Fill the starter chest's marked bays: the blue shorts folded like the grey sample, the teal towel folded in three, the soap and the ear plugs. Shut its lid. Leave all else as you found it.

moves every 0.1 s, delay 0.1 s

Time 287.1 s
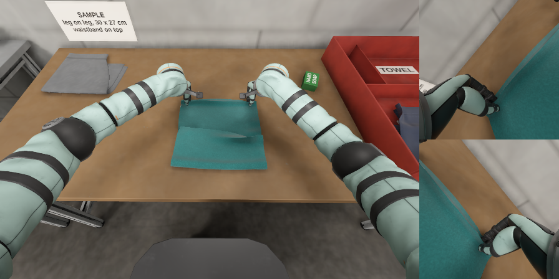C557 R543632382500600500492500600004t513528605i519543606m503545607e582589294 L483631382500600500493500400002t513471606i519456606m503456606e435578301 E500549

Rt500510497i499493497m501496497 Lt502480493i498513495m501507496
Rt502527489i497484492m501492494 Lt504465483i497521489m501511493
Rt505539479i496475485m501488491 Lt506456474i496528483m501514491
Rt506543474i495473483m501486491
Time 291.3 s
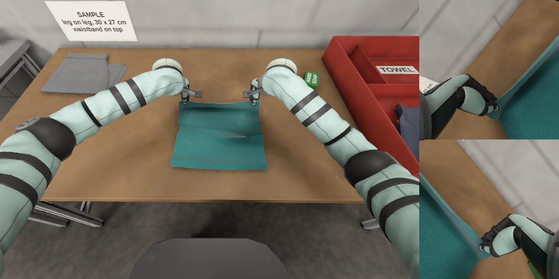C557 R543620371500600500492500600000t513529605i518541605m504543606e590591290 L483621371500600501493501400000t513469605i518458606m503457606e424576299 E500549

R500484482 L500484482
R500483483 L499483482
R499482484 L499482483
R499482484 L499482484
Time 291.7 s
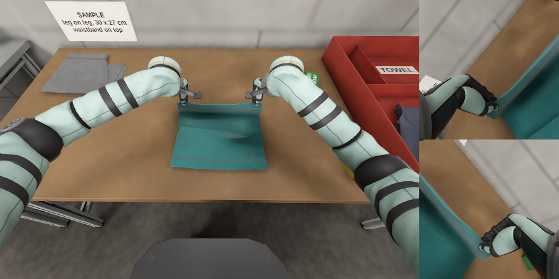C557 R543614364500600500492500600000t513529605i518541605m504543606e594590288 L483614364500600501493501400000t513469605i518458606m503457606e419575298 E500549

R500484483 L500483484
R500485482 L500485482
R500487481 L500487481
R499494480 L499493480
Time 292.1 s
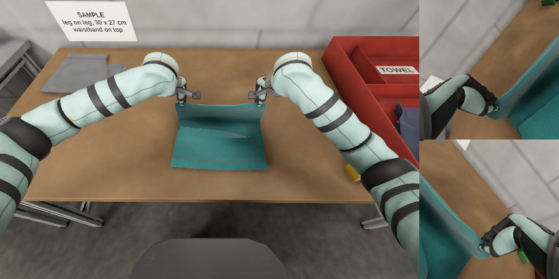C557 R543608357500600500492500600000t513529605i518541605m504543606e597590286 L483608357500600501493501400000t513469605i518458606m503457606e415573297 E500549

R499502480 L499501479
R499508480 L499507480
R499511482 L499511482
R500513483 L499514483
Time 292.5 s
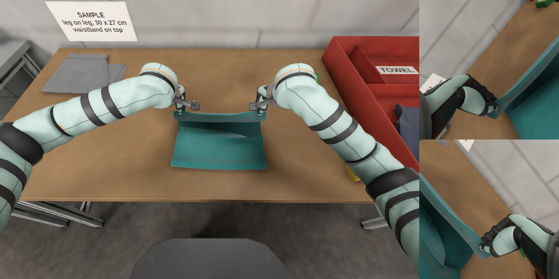C557 R543611348500600500492500600000t513529605i518541605m504543606e599594282 L482610348500600501493501400000t513469605i518458606m503457606e412575294 E500549

R500515484 L499515483
R500515484 L500515483
R500515483 L500515483
R500514483 L500515483
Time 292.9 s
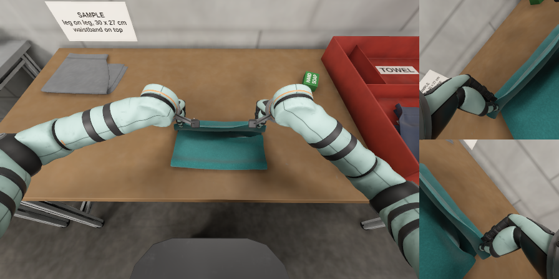C557 R543618342500600500492500600000t513529605i518541605m504543606e602598276 L482618341500600500493500400000t513469605i518458606m503457606e411580291 E500549

R499513483 L500514484
R499512485 L500512485
R500510487 L499509487
R500507490 L499507490
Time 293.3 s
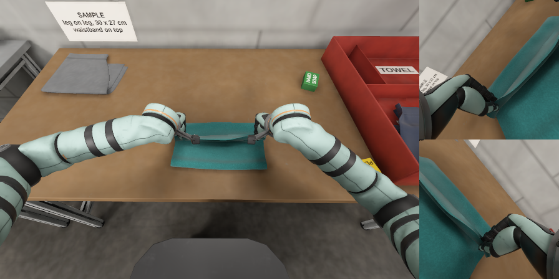C557 R543624335500600500492500600000t513529605i518541605m504543606e603601270 L482624335500600500493500400000t513469605i518458606m503457606e409584288 E500549

R500504493 L500504492e499501500
R500502496 L500502495
hold
hold
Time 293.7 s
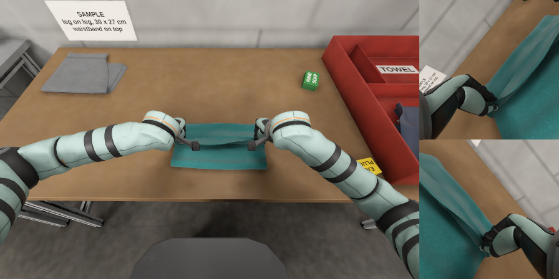C557 R543625333500600500492500600000t513529605i518541605m504543606e604602269 L482625333500600500493500400000t513469605i518458606m503457606e409584287 E500549

hold
R500500497498500499500 L500500496498499500500
R500502495497500499500 L500502494497500500500
R500502494497500500500 L499503493497500500500
R500502494497500500500 L499503493497500500500
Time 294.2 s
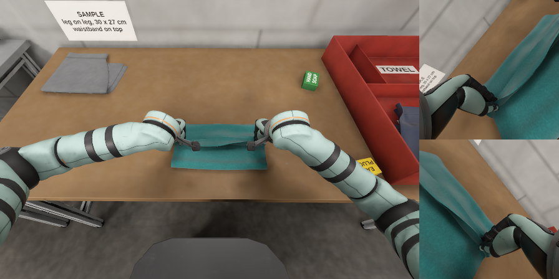C557 R543626332501600497492503600000t513529605i518541605m504543606e603602269 L482626332500600497494497400000t513469605i518458606m503457606e409585287 E500549

R500502494497500500500 L499503493497500500500
R500502495497500500500 L499502493497500501500
R500501496 L500501495
hold
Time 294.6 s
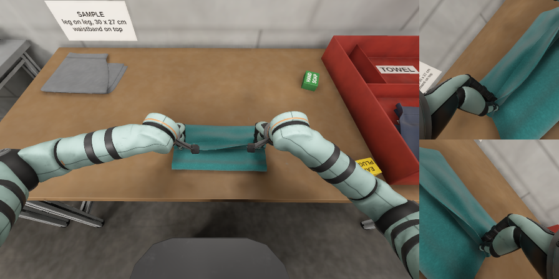C557 R543627330500600493492507599000t513529605i518541605m504543606e603603268 L482628329500600493494493400000t512469605i518458606m503457606e409585287 E500549

hold
hold
R500499498499500500500t505537479i496476486m501488493 L499498498499500499500t506462478i497524486m502513492
R500499497498500500500t502520492i499494497m500500497 L499498497498500499500t503480491i499508495m501501497
R500499496497500500500t500497499i500512500m500513500 L500498496497500500500t501504499i500488501m501487500
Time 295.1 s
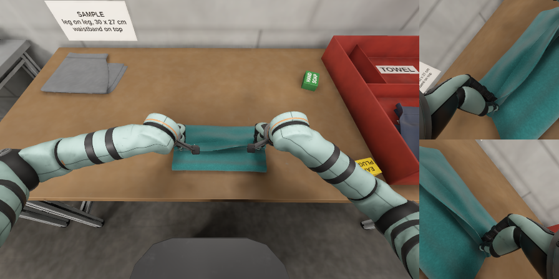C557 R543627330500600492492508599000t513529605i518541605m503543605e603603269 L482628328501600492494492401000t512469605i518457606m502457606e408585286 E500549

R501498496497500500500t499488500i500518501m501513500 L500498496497500501500t500513500i500483500m501486500
R501498497497500500500t499485500i499521499m501517500 L500499497497500500500t500516500i499483499m501483500
R500498497497500500500i498517498m501514500 L500499497497500500500i499486498m500486499
R499498497497500500500t500496500i498512498m501511500 L500498496497500500500t500505500i499490498m500490499
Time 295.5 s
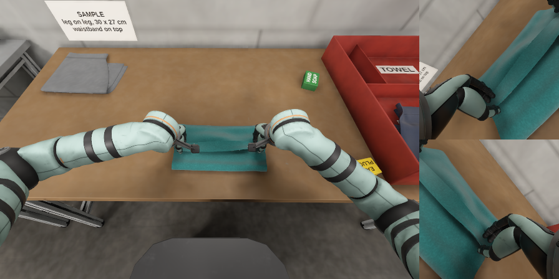C557 R543627328500599487492513599027t513519604i518559605m504559605e603602269 L482627327500599487494487401027t513480605i518440605m504441605e409584287 E500549

R500499497497500500500 L500498496497500500500m500494499
R500499496497500500500 L500498497497500500500t500499500i499497499
R500498496497501500500i500501500m500501500 L500498497497500500500i499500500m500499500
R500498496497500500500i500499500m500499500 L500498496497500500500i500501501m500501501
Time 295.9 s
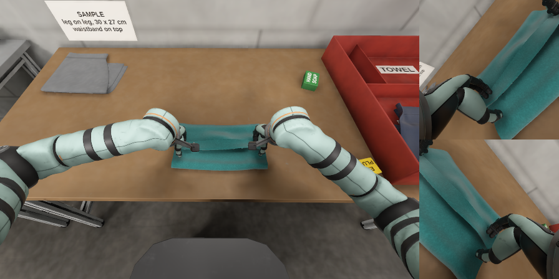C557 R543627327500598483492517598038t513517604i517568604m504567605e603602270 L482627326500599483494483402037t513483605i517433604m504433604e409584288 E500549

R500499497497500500500i501497501m500497500 L500498496497500500500i500503501m500503501
Ri501496501m499496500 L500498498498500500500i501504501m500504501
R500499498499500500500i501495501 L499499499i501504501
Ri500496501m499497501 Li501504501m500503500
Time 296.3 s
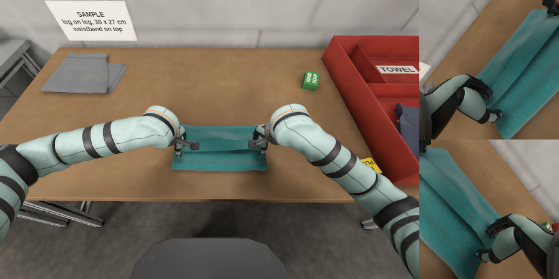C557 R543627326500598480493520598035t513517604i517565605m504564605e603601271 L482627325500598479494479402034t513482604i517436605m504436605e409583288 E500549

Ri500496501m500497501
Li500503500m500502500
L500499498
R500499496m500499500 L500499496
